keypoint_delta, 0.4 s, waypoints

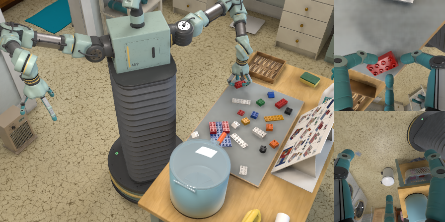R -525 1087 1049, 0 100 0, 96 0 28, 142, tips 0 -82 147, 71 41 147, -71 41 147. L 377 1391 1517, 0 100 0, -88 0 -47, 48, tips 0 32 133, 28 -16 132, -28 -16 133. Base. Camera 1426, -1 73 69, 100 1 0

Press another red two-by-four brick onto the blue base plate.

R500500500500500500500500500 L500513501505499502497499498t500500500i500500500m500500500 B500500500
